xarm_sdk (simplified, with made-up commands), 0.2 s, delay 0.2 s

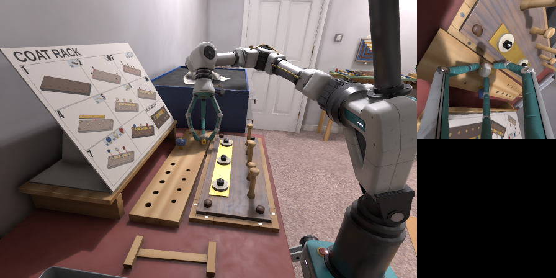R 586 -83 42, -8 46 -89, -15 87 46, 37, tips 0 -25 199, 22 13 199, -20 12 200. Base. Camera 485 605 362, 11 -90 -42, -99 -13 3
arm.set_servo_cartesian([586.3, -83.4, 42.1, 152.4, -0.2, -169.8])
arm.set_gripper_position(178)
arm.move_thumb(0.0, -25.0, 199.3)
arm.move_index(22.0, 12.7, 199.2)
arm.move_middle(-20.5, 11.7, 199.7)
base.move(0.0, 0.0, 0.0)

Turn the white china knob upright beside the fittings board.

arm.set_servo_cartesian([586.3, -83.3, 42.2, 152.3, -0.2, -169.8])
arm.set_gripper_position(128)
arm.move_thumb(0.0, -24.4, 199.3)
arm.move_index(16.5, 9.9, 199.1)
arm.move_middle(-13.3, 7.4, 199.7)
